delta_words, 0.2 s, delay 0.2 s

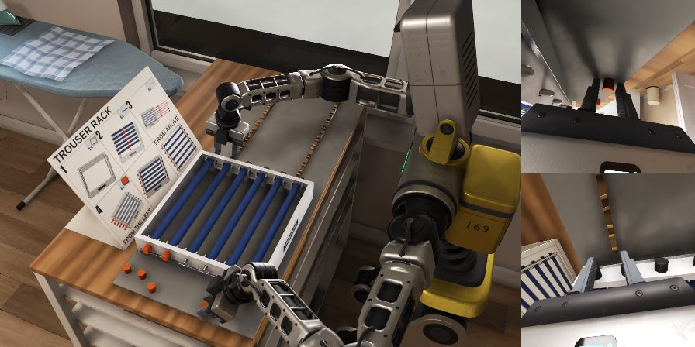R -114 1007 1111, -10 99 4, 91 11 -40, 42. L -139 1036 632, -59 79 19, -31 0 -95, 28. Base. Camera 1063, -1 70 71, 100 2 0

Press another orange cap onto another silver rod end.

R left 1 near 3 tipaway 0 L right 0 close 28 B500500500
